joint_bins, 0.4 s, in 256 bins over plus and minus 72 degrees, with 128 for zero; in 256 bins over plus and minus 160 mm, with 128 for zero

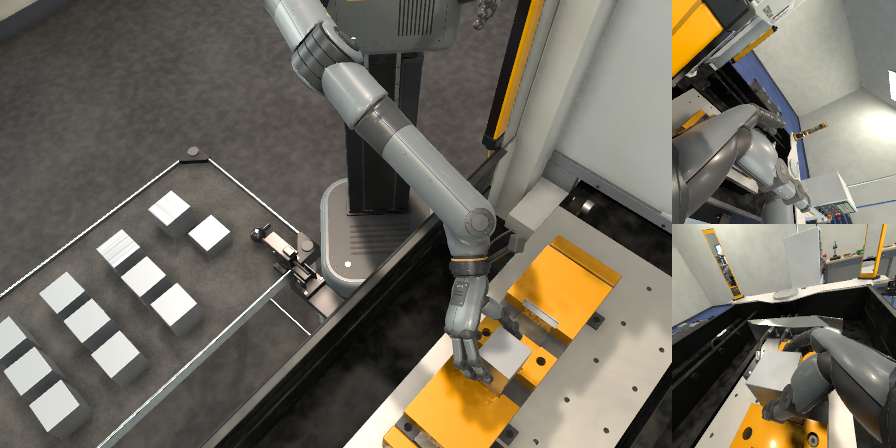R joints 104 6 -119 45 -112 40 -28, 754 134 1068, 52 55 -66, 72 -70 -2, 74, tips 17 1 124, 28 92 125, 6 92 125, -13 41 67. L joints 11 136 69 142 -90 83 19, 335 65 1457, 85 -53 6, -52 -82 21, 96, tips 17 13 122, 29 -106 124, 6 -107 125, -18 -107 121. Torso joints 760. Camera 1063 -92 1987, -53 -3 -85, 2 100 -5

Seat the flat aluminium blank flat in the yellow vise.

141 140 129 149 132 139 134 214 127 125 128 128 131 128 128 131 128 128 128 128 128 128 128 128 128 128 128 255 128 128 128 128 128 128 128 128 128 128 128 128 128
